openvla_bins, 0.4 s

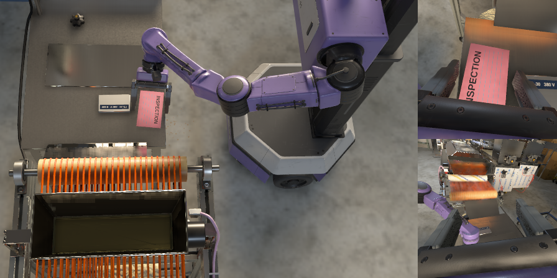R -125 -551 1471, -33 92 -22, -88 -38 -29, 94. L -185 -100 1752, -11 91 39, -99 -9 -7, 93. Camera 2195, 9 -38 -92

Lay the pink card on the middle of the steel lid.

128 128 128 128 128 128 255 133 128 126 128 128 128 253
